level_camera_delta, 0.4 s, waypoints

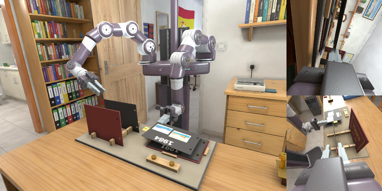R -240 218 845, 70 57 -44, -55 3 -84, 26. L 60 361 727, -54 0 -84, 9 -100 -5, 1. Base. Camera 415, -2 29 96, 100 6 0

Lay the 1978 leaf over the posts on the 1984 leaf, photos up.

R499507502500501500503 L506500498500500500499 B500500500
